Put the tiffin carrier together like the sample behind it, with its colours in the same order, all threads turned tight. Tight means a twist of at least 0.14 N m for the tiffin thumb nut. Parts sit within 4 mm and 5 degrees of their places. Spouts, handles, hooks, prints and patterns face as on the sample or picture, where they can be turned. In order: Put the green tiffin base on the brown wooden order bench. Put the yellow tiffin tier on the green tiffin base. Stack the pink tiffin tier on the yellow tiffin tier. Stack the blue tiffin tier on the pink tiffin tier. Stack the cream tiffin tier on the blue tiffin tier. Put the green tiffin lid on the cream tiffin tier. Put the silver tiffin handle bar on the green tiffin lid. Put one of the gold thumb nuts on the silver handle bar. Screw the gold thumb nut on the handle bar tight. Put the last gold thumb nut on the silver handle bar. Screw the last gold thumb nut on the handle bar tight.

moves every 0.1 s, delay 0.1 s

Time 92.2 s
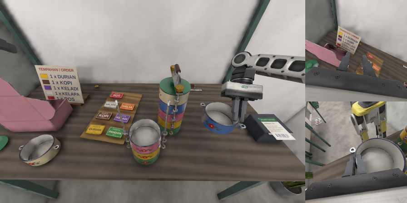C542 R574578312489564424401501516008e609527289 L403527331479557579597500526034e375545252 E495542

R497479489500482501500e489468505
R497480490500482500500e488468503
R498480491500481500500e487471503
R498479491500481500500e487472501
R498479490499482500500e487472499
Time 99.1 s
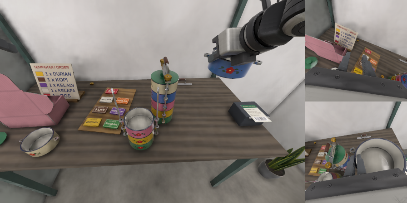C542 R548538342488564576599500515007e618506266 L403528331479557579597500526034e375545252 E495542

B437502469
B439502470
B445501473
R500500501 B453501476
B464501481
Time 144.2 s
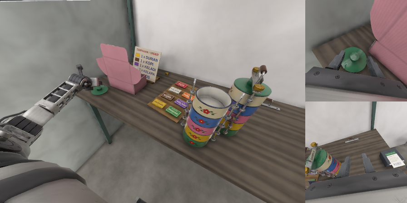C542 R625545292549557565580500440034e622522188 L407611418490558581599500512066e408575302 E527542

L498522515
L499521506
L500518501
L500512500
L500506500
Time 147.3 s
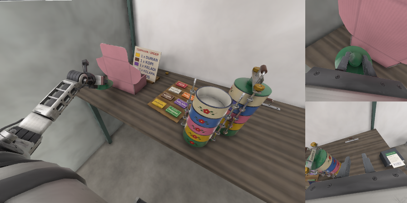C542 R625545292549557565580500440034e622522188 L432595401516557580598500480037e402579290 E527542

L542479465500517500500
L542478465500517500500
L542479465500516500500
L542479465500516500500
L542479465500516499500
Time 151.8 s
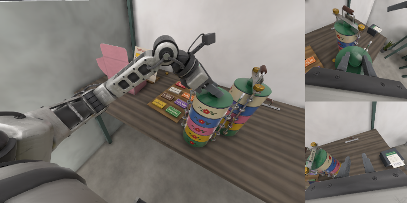C542 R625545292549557565580500440034e622522188 L554558327582557498497500400037e450569323 E527542

hold
R512505501500501500540 L500500499500500500523
R525510503500503500540
R538515505500504500540 L500500500
R546518506500504500500 L500498500
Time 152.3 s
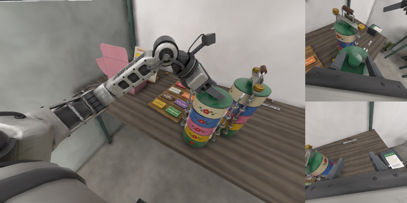C542 R637550293552558563577500436086e622523188 L554558327582557498497500400060e450569323 E527542

R551520506500505500500 L500488500
R552519506500505500500 L498478501500499500500
R551520505500505500500 L488476507500494500500
R550521504500506499500 L476480514500488500500
R549522501500506499500e503506511 L469486518500484500500
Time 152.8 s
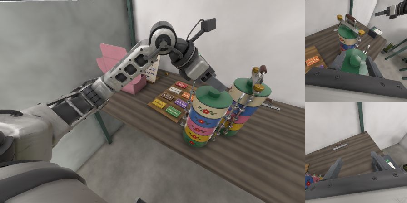C542 R665561296558558557570500429086e623524192 L547548330582557508509500400060e448564326 E527542

R548525497500506500500e503507512 L466491519500483500500
R546529491501506500500 L466495519500483500500
R542530486501506499500 L465496520500483500500
R537533479500507500500 L464497520500482501500
R532535474500507500500 L464498520500482501500
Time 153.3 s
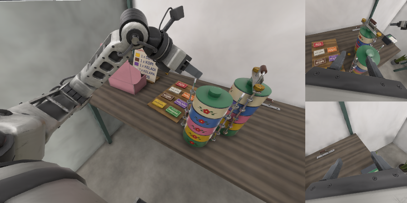C542 R686576290564558551563500422086e625528196 L530545340576557531538500407060e434562325 E527542

R526536468500506500500 L464498519500483500500e477499493
R521536465500506500500 L464499519500483500500
R514532466500505500500 L464500519500482500500
R509527469500504499500 L464500519500482500500
R505519476500504499500 L463500519500483500500
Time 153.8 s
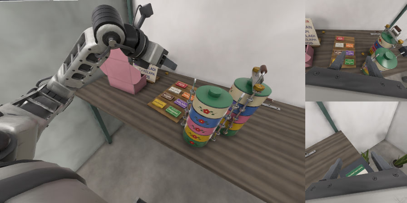C542 R696593272569557545555500416086e624533191 L511545351562557554566500425060e421560320 E527542

R502513484 L462500519500483501500
R500507492 L462501519500482501500
R500503497 L463501518500482500500
L463500518500483500500
L463500518500483500500
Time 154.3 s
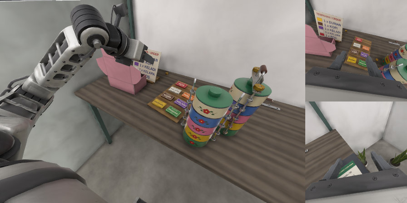C542 R697597268570557543553500415086e623534189 L490545361541557571587500450060e410556315 E527542

L467500516500484500500
L472500513500487500500
L479500509500491500500
L485500506500493500500
L492500504
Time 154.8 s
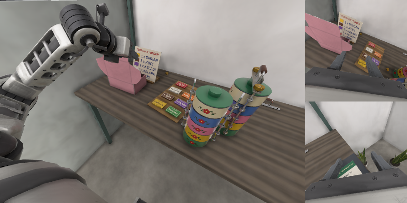C542 R697597268570557543553500415086e623534189 L476545367524557579596500471060e404554311 E527542

hold
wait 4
R500500499 L501500499
hold
hold
hold
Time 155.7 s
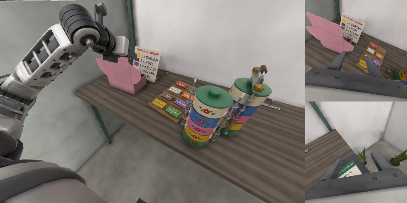C542 R697597268570557543553500415086e623534189 L476545367524557579596500471060e404554311 E527542

B501500504
B507500515
B516500531
R499501503 B525501547
L499502502 B531502559
R499500502 B534502566
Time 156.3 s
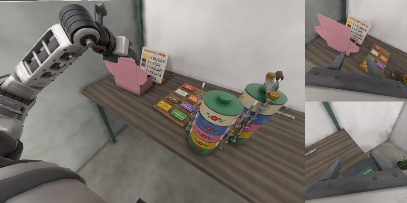C542 R696597268570557543553500415086e625534194 L476545367524557579596500471060e402554311 E527542

R500500501 B535502569
B534502568
R500500500 B532502563
B527502553
B520501540
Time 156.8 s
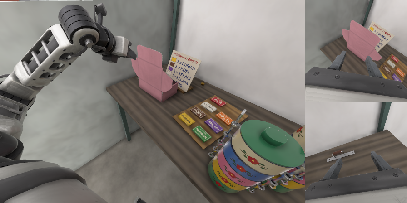C542 R696597268570557543553499415086e623534189 L476545367524557578596500471060e403554311 E527542

R500499498 L500499499 B512500524
R500499497
R500500497 L502499499
R500500498
R500500500
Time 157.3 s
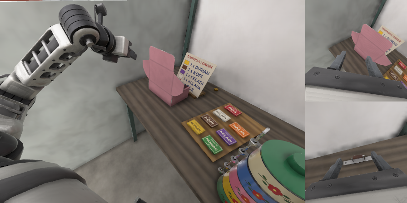C542 R697597268570557543553500415086e623534189 L476545367524557579596500470060e404554312 E527542

hold
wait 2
E489500
E465500
E431500
E399500
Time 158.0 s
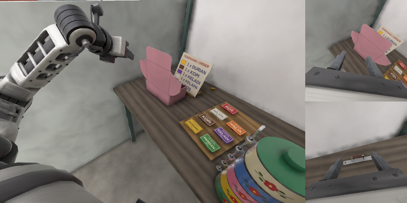C542 R693597283566557548559500419086e626534199 L466545365518557580598500478060e398554304 E522542

E376500
E368500
E374500
E396500
E430500
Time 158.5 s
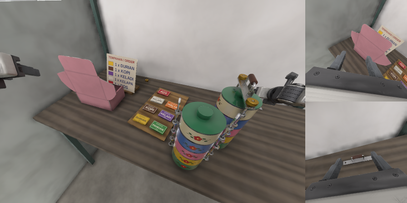C542 R614597394520557580597500476086e617534287 L387545311462557573589500546060e375554221 E482542

hold
hold
hold
hold
hold
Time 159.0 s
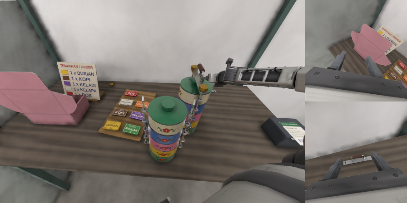C542 R592597408509557582599500489086e609534301 L378545296453557568582500557060e377554205 E475542

hold
R500501501
R500508506
R501516512
R502525519
R501530524
R500532523
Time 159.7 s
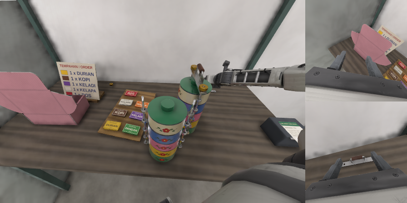C542 R593605414509557582599500489086e601538311 L378545296453557568582500557060e377554205 E475542

R500531518
R501527510
R501522504
R501516501
R500512500
